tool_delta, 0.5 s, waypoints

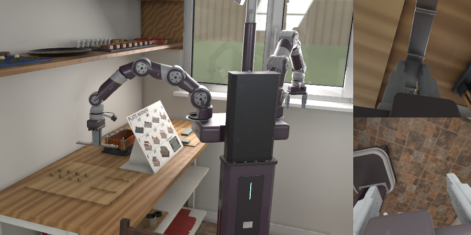R 709 481 2114, 0 100 0, 98 0 17, 94. L -384 604 1744, -1 100 -1, 22 2 97, 21. Base. Camera 717, 1 26 97, 100 -2 0

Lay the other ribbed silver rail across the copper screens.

R500500500500500500500 L469618473499499427491 B500500500
